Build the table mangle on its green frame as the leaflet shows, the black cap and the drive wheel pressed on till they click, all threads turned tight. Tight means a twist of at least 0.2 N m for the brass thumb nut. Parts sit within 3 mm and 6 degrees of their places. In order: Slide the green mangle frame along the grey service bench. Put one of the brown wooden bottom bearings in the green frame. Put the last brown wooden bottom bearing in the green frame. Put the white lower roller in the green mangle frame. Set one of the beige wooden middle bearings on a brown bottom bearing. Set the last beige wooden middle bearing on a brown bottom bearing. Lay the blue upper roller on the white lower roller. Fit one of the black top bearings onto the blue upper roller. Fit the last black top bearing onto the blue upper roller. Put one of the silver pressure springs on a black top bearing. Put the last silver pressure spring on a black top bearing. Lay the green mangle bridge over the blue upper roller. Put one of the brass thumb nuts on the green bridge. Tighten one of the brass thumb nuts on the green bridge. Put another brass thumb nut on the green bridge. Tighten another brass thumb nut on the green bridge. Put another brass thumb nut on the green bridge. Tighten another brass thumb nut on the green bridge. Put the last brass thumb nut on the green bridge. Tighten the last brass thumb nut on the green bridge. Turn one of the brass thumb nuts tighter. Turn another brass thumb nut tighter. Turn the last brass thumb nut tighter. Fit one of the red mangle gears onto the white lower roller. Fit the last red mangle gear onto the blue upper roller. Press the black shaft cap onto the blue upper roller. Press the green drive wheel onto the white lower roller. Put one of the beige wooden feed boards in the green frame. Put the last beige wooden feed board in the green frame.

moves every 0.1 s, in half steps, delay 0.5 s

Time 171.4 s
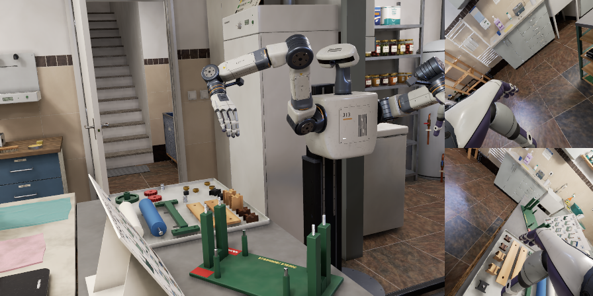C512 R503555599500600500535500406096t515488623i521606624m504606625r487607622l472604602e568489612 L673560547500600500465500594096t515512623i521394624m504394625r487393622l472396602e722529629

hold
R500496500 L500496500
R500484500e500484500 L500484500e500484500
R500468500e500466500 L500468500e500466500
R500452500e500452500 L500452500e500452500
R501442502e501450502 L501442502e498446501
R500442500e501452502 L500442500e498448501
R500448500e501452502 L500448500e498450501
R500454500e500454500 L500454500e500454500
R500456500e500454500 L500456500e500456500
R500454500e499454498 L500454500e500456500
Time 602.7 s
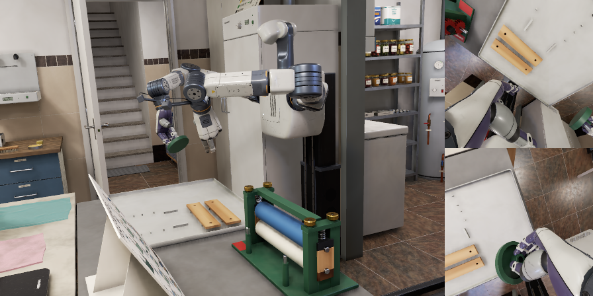C512 R448567632560564452450576541013t517534624i520560625m504563626r488556622l473557609e460505723 L481553582496536593472410534096t515512623i523394624m506394625r490460566l478461560e560512540

L490516535523466512500
L491518537521466513500
L490516538521464513500
L491518537521464513500
L491518537521464516500
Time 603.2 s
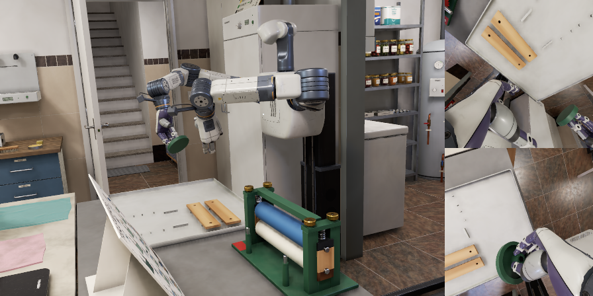C512 R448567632560564452450576541013t514534624i520560625m505564626r488556622l473557609e460505723 L479555588479525594471406519096t515512623i523394624m506394625r490460566l478461560e564515538

Rt503528488m501481490 L490520538519466517500
L490520538519466517500
L488522539517466518500e520514498
L489522541515466519500e511510498
L487520542514466520500
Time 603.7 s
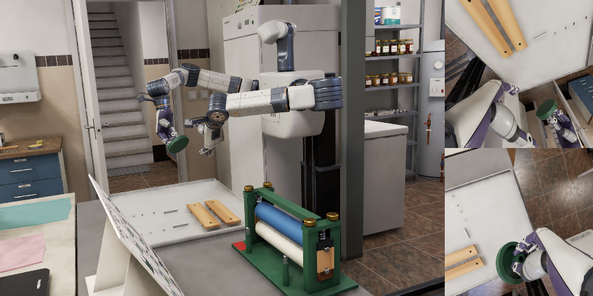C512 R448567632560564452450576541013t514534624i520560625m504564626r488556622l473557609e460505723 L475559596451505587480402494096t515512623i523394624m506394625r490460566l478461560e574522536

L487520542514464520500
L487522542515466522500
L487520542513466523500
L487522542513466523500e417478513
L486522540508466523500e408492516
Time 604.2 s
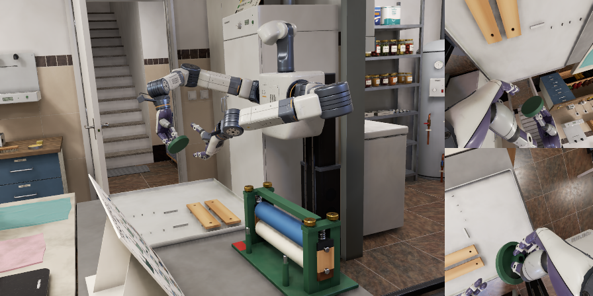C512 R448567632560564452450576541013t514533624i521559625m505564625r488556622l473557609e460506723 L471563605430485569498403477096t515512623i523394624m506394625r490460566l478461560e579526535

L486526540508466523500e408536521
Re500500500 L486526540507466524500e408562525
L484526541507464524500e407580535
L484524541505464525500e406584545
L483524542505466525500e407584556
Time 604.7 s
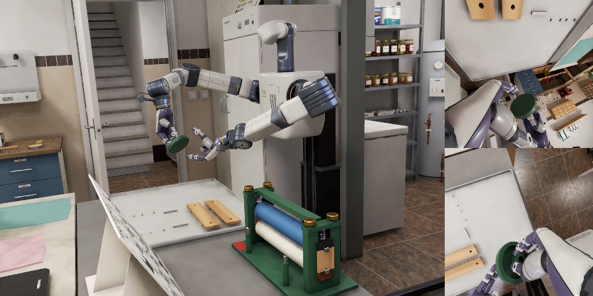C512 R448566632560565452450576541013t514533624i521559625m505564625r488556622l473557609e460505723 L467567614418464544524408469096t515512623i523394624m506394625r490460566l478461560e568524536

L483524542503466526500
L483522539502466524500
Rt504529488i500485494m499481490 L485522534501470522500
L488516528501476518500
L494510517502486511500
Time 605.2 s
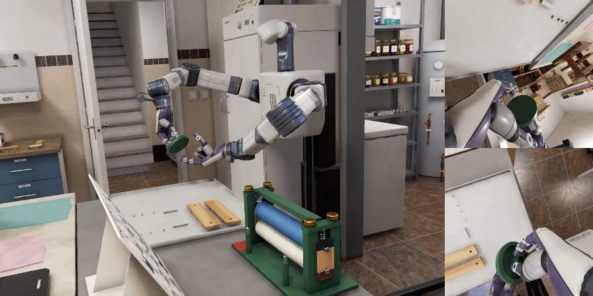C512 R448566632560565452450576541013t514533624i521559625m505564625r488556622l473557609e460505723 L463572623418446519549417475096t515512623i523394624m506394625r490460566l478461560e546537543

hold
Rt499528488i498486495m504480491r500498500l500498500
hold
hold
Rm501478488
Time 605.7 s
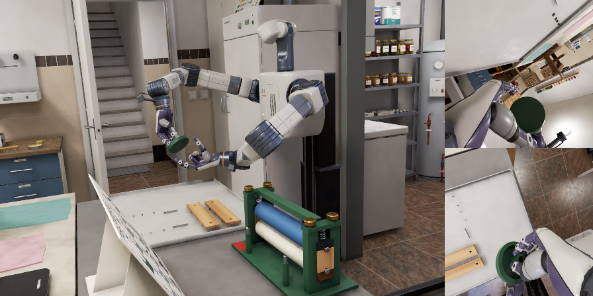C512 R448567632560565452450576541010t516535624i522558625m502563625r488556622l473557609e460505723 L460577630427432499568427487096t515512623i523394624m506394625r490460566l478461560e530557559

hold
hold
Rt503530487i497490496m497476488
hold
Rt507530486i498492496m496475487
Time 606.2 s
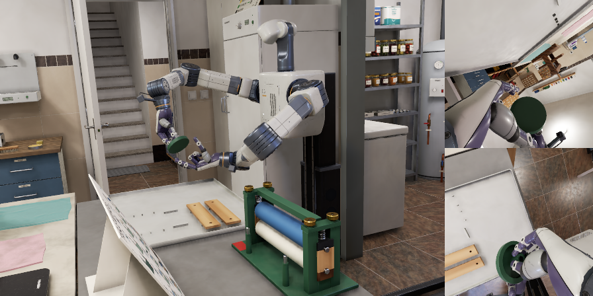C512 R448567632560564452450576541010t516535624i523556625m505564626r488554622l473556609e460505723 L460577631427432498568428488096t515512623i523394624m506394625r490460566l478461560e529559560

hold
hold
Rt507530486i498491496
hold
Rt508530487 L498498501
